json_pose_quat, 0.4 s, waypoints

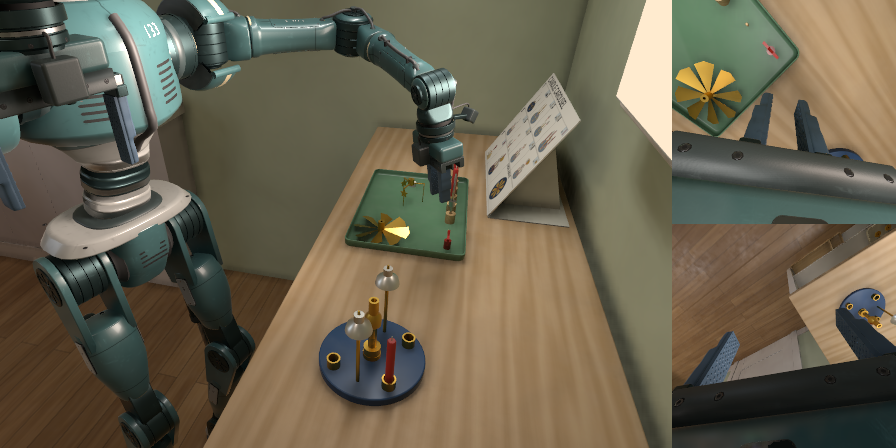R 361 -229 404, 0 0 -100, 0 100 0, 110. L 531 352 171, 12 13 -98, 80 -61 2, 26. Base. Camera 815 -423 598, -48 70 -53, 83 56 -1
{"right": {"position": [0.361, -0.229, 0.404], "rotation": [0.000, 0.000, 1.000, 0.001], "gripper": 0.110}, "left": {"position": [0.531, 0.352, 0.171], "rotation": [0.031, -0.892, -0.443, -0.082], "gripper": 0.026}, "base": [0.000, 0.000, 0.000]}

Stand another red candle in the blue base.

{"right": {"position": [0.362, -0.229, 0.404]}, "left": {"position": [0.497, 0.497, 0.165], "rotation": [0.036, -0.833, -0.549, -0.063]}}
